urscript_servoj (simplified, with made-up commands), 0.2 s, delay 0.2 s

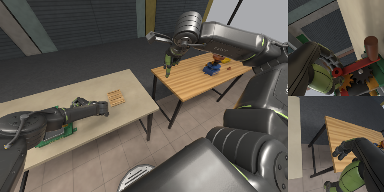R joints 129 72 -103 126 -104 99 -97, 413 -339 1157, 1 0 -100, 82 -57 1, 58, tips 15 10 124, 24 83 125, 6 83 125, -10 41 66, -21 39 59. L joints 82 2 -128 63 -149 98 -129, 607 196 920, 7 96 -25, -100 6 -3, 14, tips 15 -31 123, 24 -59 125, 7 -62 124, -10 -43 56, -22 -42 51. Torso joints 455. Base. Head -28 47. Camera 94 -40 1424, 60 -32 -73, -47 -88 0
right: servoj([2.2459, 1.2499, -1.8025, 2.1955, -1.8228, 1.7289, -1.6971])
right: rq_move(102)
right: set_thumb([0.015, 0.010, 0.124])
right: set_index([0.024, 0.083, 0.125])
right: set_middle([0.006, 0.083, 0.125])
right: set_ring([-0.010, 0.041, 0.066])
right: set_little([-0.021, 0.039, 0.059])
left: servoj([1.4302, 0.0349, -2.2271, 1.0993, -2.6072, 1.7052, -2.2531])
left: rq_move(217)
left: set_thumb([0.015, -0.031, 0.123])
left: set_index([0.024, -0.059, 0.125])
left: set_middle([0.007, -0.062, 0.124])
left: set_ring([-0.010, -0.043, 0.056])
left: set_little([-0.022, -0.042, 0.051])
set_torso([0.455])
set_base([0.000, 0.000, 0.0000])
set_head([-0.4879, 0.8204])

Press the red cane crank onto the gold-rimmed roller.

right: rq_move(103)
right: set_thumb([0.015, 0.011, 0.124])
right: set_index([0.024, 0.084, 0.126])
right: set_middle([0.006, 0.084, 0.125])
left: servoj([1.4337, 0.0579, -2.2548, 1.1223, -2.6242, 1.7111, -2.2448])
left: rq_move(254)
left: set_thumb([0.018, -0.055, 0.114])
left: set_index([0.021, -0.045, 0.119])
left: set_middle([0.006, -0.051, 0.120])
left: set_ring([-0.010, -0.042, 0.056])
left: set_little([-0.021, -0.041, 0.051])
